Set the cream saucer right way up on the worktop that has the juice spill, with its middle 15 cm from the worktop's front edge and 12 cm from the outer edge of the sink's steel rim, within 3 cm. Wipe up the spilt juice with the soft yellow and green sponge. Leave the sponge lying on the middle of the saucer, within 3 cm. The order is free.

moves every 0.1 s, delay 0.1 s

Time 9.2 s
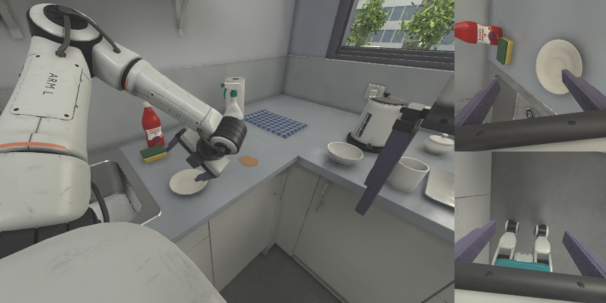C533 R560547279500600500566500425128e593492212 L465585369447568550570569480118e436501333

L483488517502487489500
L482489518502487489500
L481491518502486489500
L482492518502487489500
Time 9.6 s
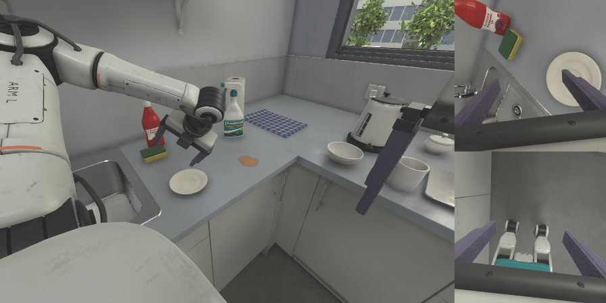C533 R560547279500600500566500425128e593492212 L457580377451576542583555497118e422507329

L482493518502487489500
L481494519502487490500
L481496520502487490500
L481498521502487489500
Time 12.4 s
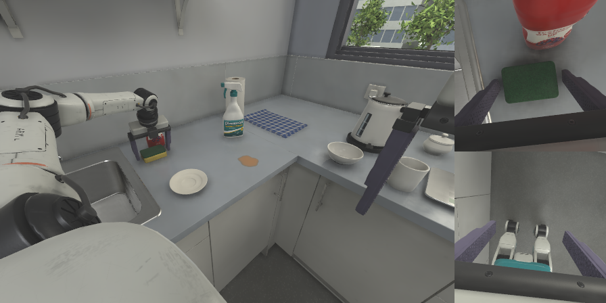C533 R560547279500600500566500425128e593492212 L422609415481595525579500561118e411531329

L500500500500500500460
L500500500500500500460
hold
L500500500500500500477
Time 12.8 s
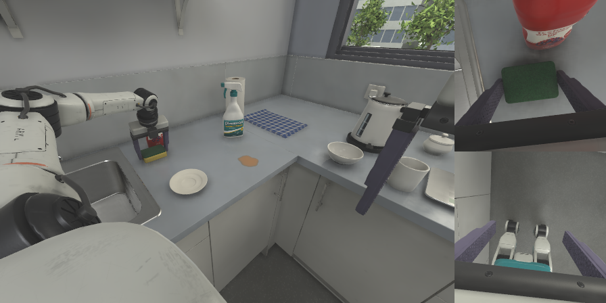C533 R560547279500600500566500425128e593492212 L422609415481595525579500561090e411531329

hold
L500499500
L500494500
L500487500
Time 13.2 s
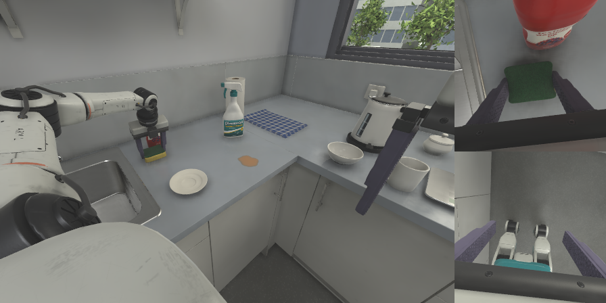C533 R560547279500600500566500425128e593492212 L422608415481595524579500561078e411530329

L500480500
L500477499
L500480500
L500487500
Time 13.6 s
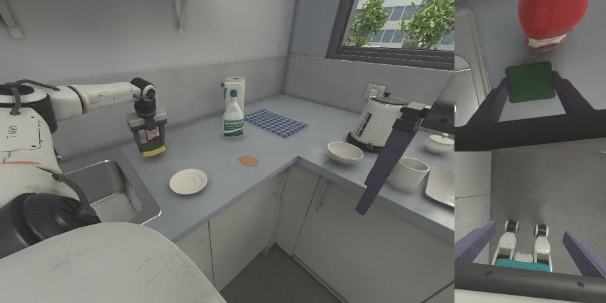C533 R560547279500600500566500425128e593492212 L422599415481595525579500561078e410528328

L500494500
hold
hold
hold
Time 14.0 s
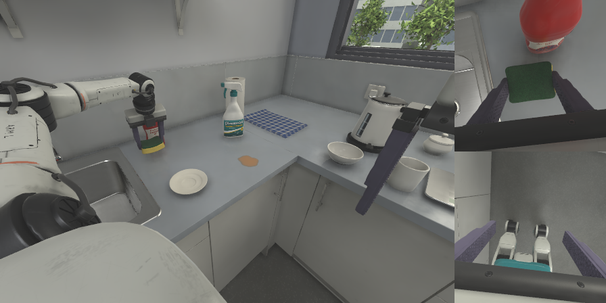C533 R560547279500600500566500425128e593492212 L422597415481595525579500561078e410528328

L512501498500503500500
L525501496500506500500
L538502493500509500500
L547502491500512500500
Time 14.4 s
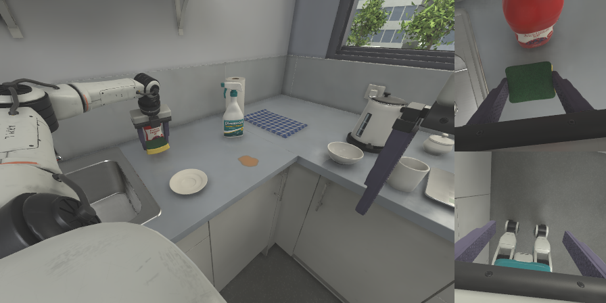C533 R560547279500600500566500425128e593492212 L429597414483595526583500556078e410528328

L552502490500513500500
L554502489500513500500
L554503489500513500500
L554503490500513499500e520536513
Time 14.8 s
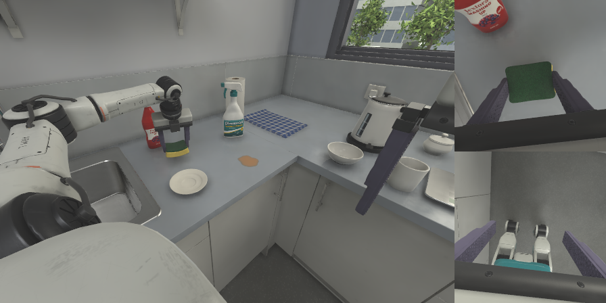C533 R560547279500600500566500425128e593492212 L455598409488595529593500536078e415541332

L554503490499513499500
L554502490500514500500
L554503489500514500500
L554502489500513500500
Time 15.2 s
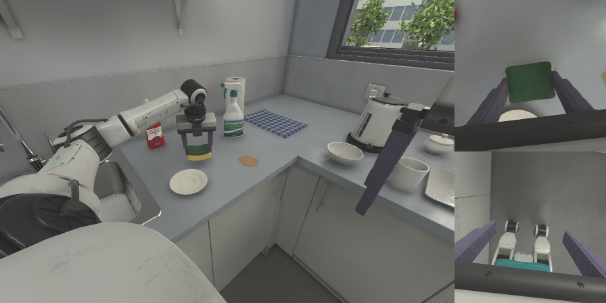C533 R560547279500600500566500425128e593492212 L479600405495595530599500516078e426554338

L554502489500513500500
L554503489500513500500
L554503489500513499500
L554503489500513499500
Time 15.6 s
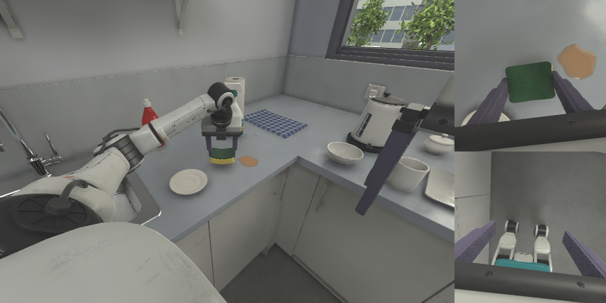C533 R560547279500600500566500425128e593492212 L503601400501595531600500496078e442561342

L553503489500513500500
L549505490500512500500
L534513493501509499500e523510499
L518521498501505499500
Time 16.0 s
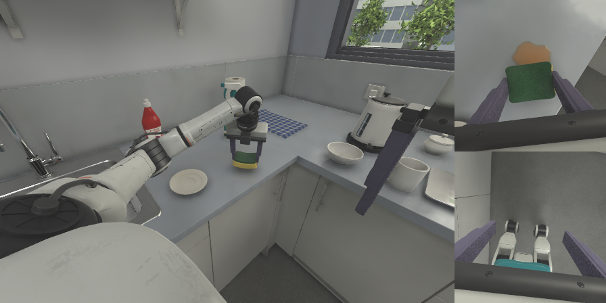C533 R560547279500600500566500425128e593492212 L522602397506595530598500481078e454563343

L508520506
L506513515
L506506522
L506504526
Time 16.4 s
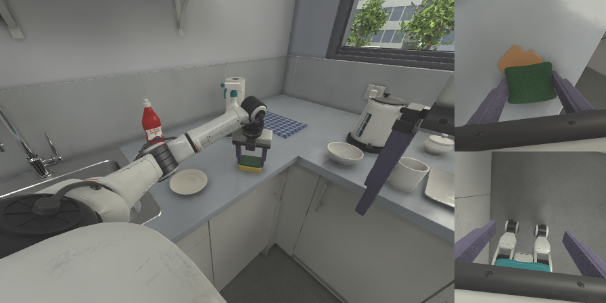C533 R560547279500600500566500425128e593492212 L526609401507595530598500478079e459566343

L506503529
L506502529
L506502529
L504502528
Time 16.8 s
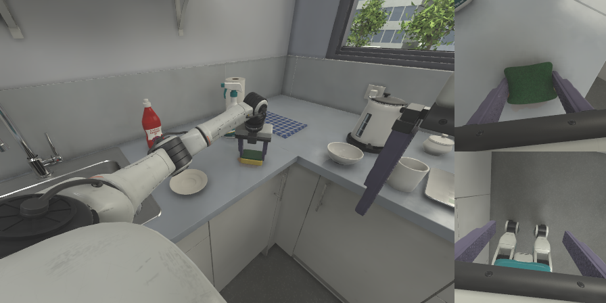C533 R560547279500600500566500425128e593492212 L529609414507595530598500478078e470561344

L494502524
L484502518
L479502505
L479502492
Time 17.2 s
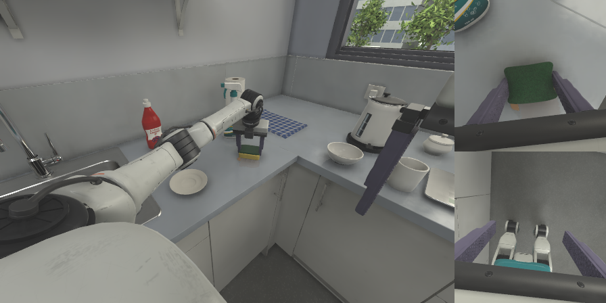C533 R560547279500600500566500425128e593492212 L524609420507595531597500478078e470558344

L483502481
L489502474e474515497
L492502471e477512497
L492502471e477508497
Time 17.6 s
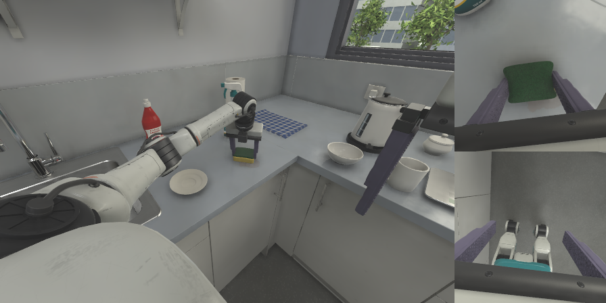C533 R560547279500600500566500425128e593492212 L520609411507595532598500478078e458564343

L491503470
L492501471
L491491476
L487480482
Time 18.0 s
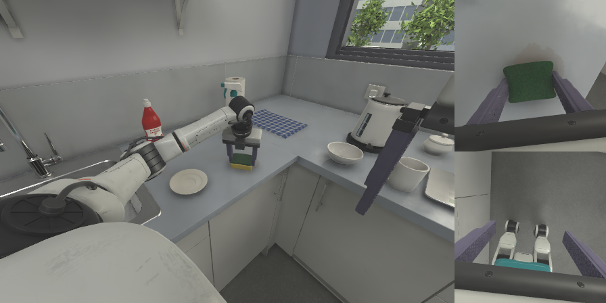C533 R560547279500600500566500425128e593492212 L516608399507595532598500478078e449565342

L479475484
L473476484
L476482487
L482489490
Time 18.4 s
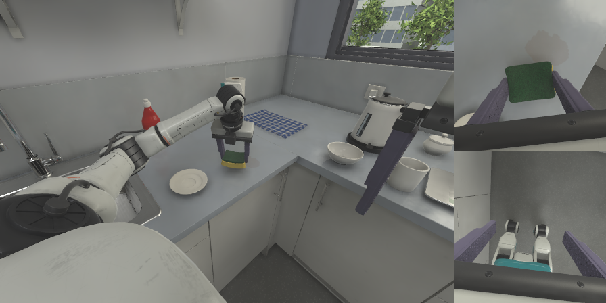C533 R560547279500600500566500425128e593492212 L507598393507595531598500478078e439560341

L490495495
hold
hold
hold
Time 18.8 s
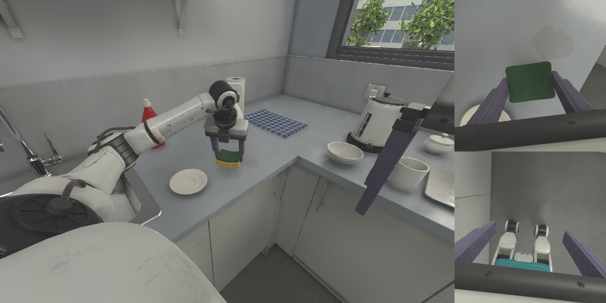C533 R560547279500600500566500425128e593492212 L504597392507595531598500478078e436559341

L490500495499497500500
L479500489499493500500e481496494
L468500484500489500500
L460500480500486500500
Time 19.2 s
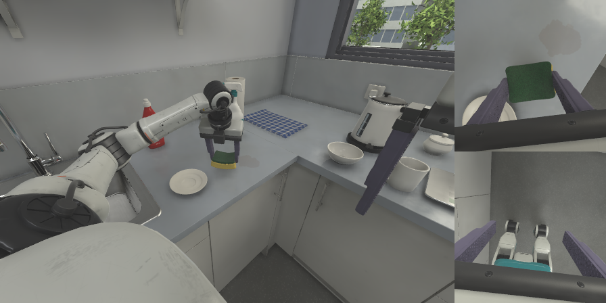C533 R560547279500600500566500425128e593492212 L496597387504595531599500488078e428556338

L456499479500485500500
L457499478500486501500
L458501478499486501500e468421473
L458503478499485500500e477430469
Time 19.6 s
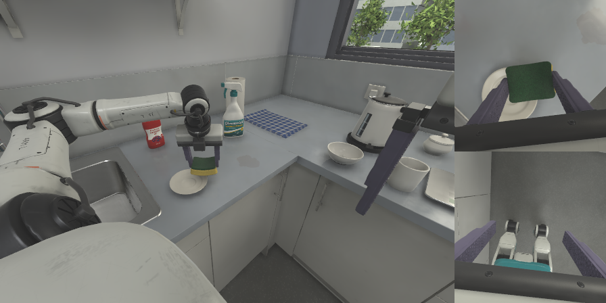C533 R560547279500600500566500425128e593492212 L477597378496595532600501510078e410528328

L467511483499488499500
L482520491499494500500
L493520497
L498515499
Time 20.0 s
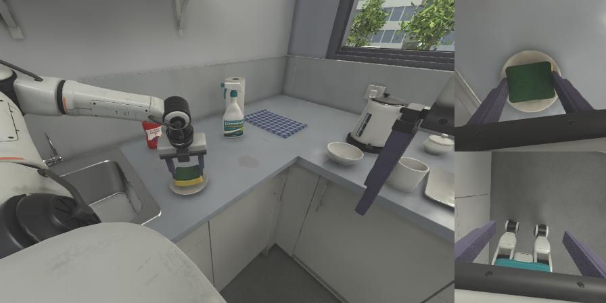C533 R560547279500600500566500425128e593492212 L468604373493595530598500521078e407518322

L500507499
L500502500
hold
hold
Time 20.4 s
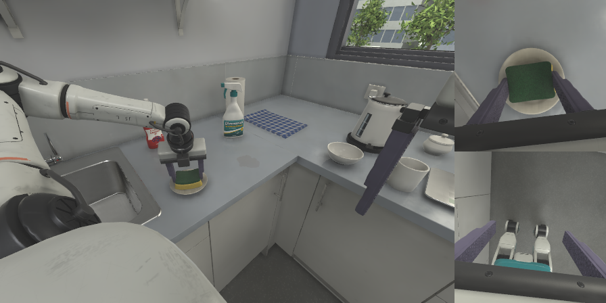C533 R560547279500600500566500425128e593492212 L468606373493595530598500521078e407518323

L500500500500500500526
hold
hold
hold
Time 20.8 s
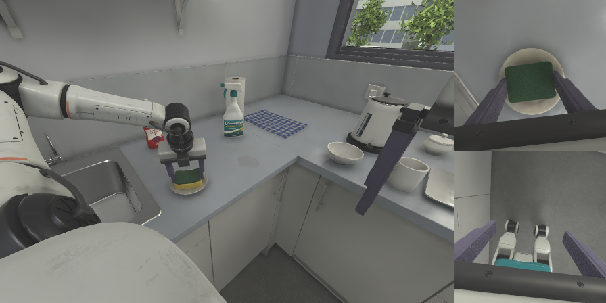C533 R560547279500600500566500425128e593492212 L468606373493595530598500521103e407518323

hold
hold
L500499500
L500493500
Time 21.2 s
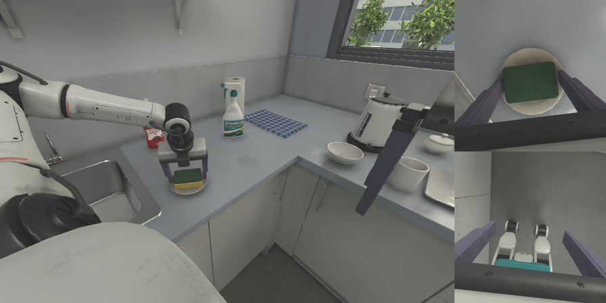C533 R560547279500600500566500425128e593492212 L468606373493595530598500521104e407518323

L500485500
L500477500
L500470500
L500467500
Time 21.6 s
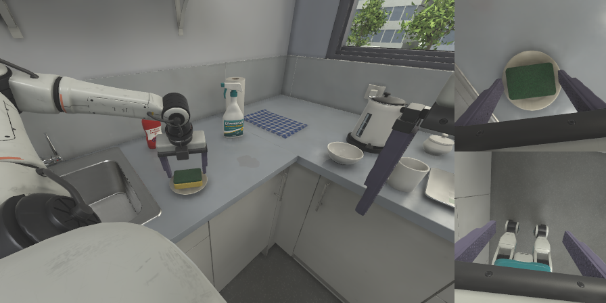C533 R560547279500600500566500425128e593492212 L468596373493595530598500521104e406515320

L500469500
L500476501
L500484500
L500491500
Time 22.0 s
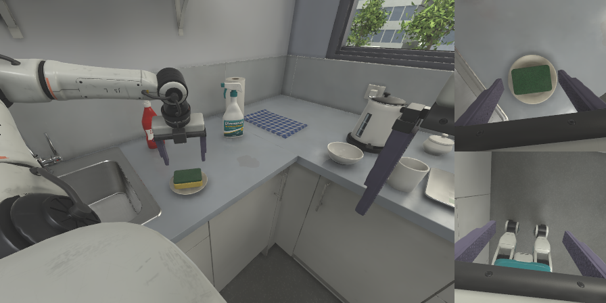C533 R560547279500600500566500425128e593492212 L468585373493595530598500521104e406513319

hold
hold
hold
hold
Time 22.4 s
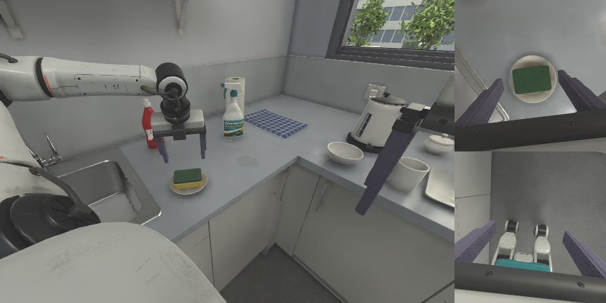C533 R560547279500600500566500425128e593492212 L468584373493595530598500521104e406513318

hold
hold
hold
hold
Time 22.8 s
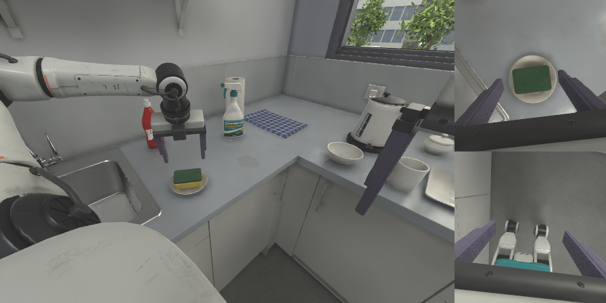C533 R560547279500600500566500425128e593492212 L468584373493595530598500521104e406513319

hold
hold
hold
hold
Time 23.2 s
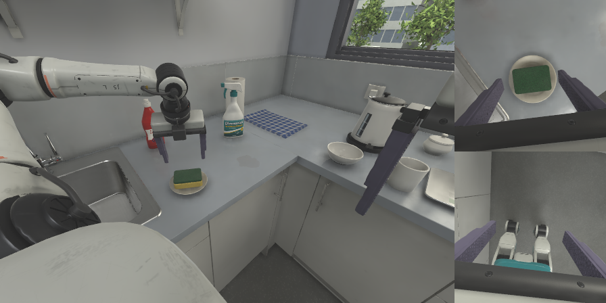C533 R560547279500600500566500425128e593492212 L468585373493595530598500521104e406513319

hold
hold
hold
hold
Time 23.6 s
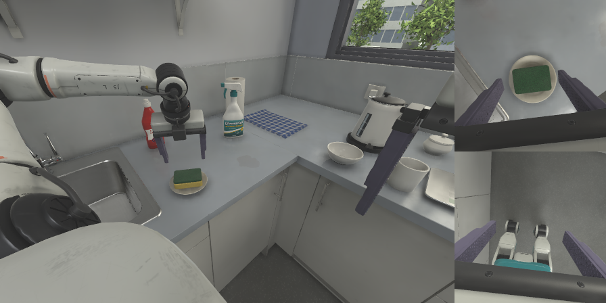C533 R560547279500600500566500425128e593492212 L468585373493595530598500521104e406513319

done
